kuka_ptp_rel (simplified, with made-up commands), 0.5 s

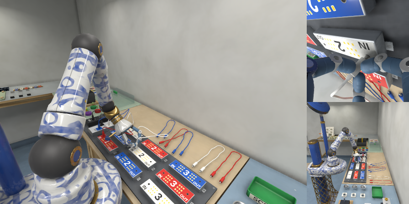R joints -43 37 5 119 -50 59 44, 388 127 52, 24 -65 -72, 76 59 -27, 10, tips 0 -12 132, 11 7 131, -11 9 132. Torso joints 569. Base. Camera 42 -385 538, 62 69 -37, 75 -66 1

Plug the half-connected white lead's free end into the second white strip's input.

PTP_REL {A1 2.93, A2 -2.83, A3 0.96, A4 2.13, A5 1.11, A6 -5.34, A7 -1.96}
GRIP(0.0)
SET_thumb({thumb_x 0.0, thumb_y 1.0, thumb_z -0.1})
SET_index({index_x -2.1, index_y -2.1, index_z -1.5})
SET_middle({middle_x 1.3, middle_y 0.7, middle_z -1.1})
